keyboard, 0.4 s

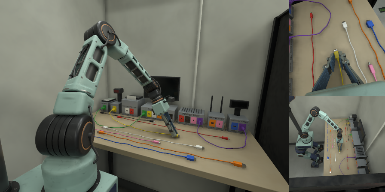R 163 335 716, 46 86 -20, -39 0 -92, 17. Base. Camera 363, 0 19 98, 100 -2 0

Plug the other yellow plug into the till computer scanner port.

> a16 r48 w22 q11 x17
